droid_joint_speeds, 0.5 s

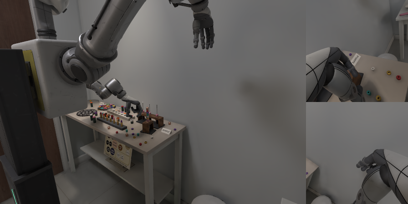R joints 25 125 -5 120 111 -59 34, 499 -455 1337, 0 0 -100, 100 0 0, 104, tips 9 -10 133, 25 112 135, 7 113 135, -11 113 131. L joints 60 35 -88 131 22 -67 81, 435 -76 933, -9 -14 -99, -77 64 -2, 11, tips 17 -31 122, 18 -71 124, 7 -47 80, -11 -43 71. Torso joints 783. Base. Camera -230 -766 1298, 75 60 -27, 62 -78 -2

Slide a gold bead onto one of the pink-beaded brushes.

[0.01, 0.00, -0.02, 0.01, -0.01, 0.01, 0.00, 0.00, 0.000, 0.000, 0.000, 0.000, 0.000, 0.000, 0.000, 0.000, 0.000, 0.000, 0.000, 0.000, -0.29, -0.09, -0.18, -0.33, -0.32, 0.26, -0.10, 0.89, 0.000, 0.000, 0.000, 0.000, 0.000, 0.000, 0.000, 0.000, 0.000, 0.000, 0.000, 0.000, 0.003, 0.000, 0.000, 0.000]
